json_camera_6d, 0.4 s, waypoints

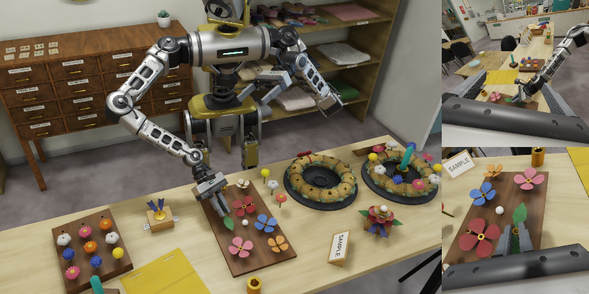R 11 215 1216, 50 87 0, -74 42 -53, 13. L 98 -149 1128, -70 64 -33, -56 -18 81, 110. Base. Camera 975, 0 -78 -62
{"right": {"position": [0.011, 0.215, 1.216], "rotation": [0.459, -0.266, -0.848, -0.737, 0.419, -0.530], "gripper": 0.013}, "left": {"position": [0.098, -0.149, 1.128], "rotation": [-0.456, -0.750, -0.478, -0.556, -0.180, 0.812], "gripper": 0.110}, "base": [0.000, 0.000, 0.000]}

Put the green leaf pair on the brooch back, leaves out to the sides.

{"right": {"position": [-0.001, 0.180, 1.183], "rotation": [0.386, -0.230, -0.893, -0.823, 0.351, -0.447], "gripper": 0.010}, "left": {"position": [0.099, -0.149, 1.129], "rotation": [-0.456, -0.751, -0.478, -0.556, -0.180, 0.812], "gripper": 0.110}, "base": [0.000, 0.000, 0.000]}
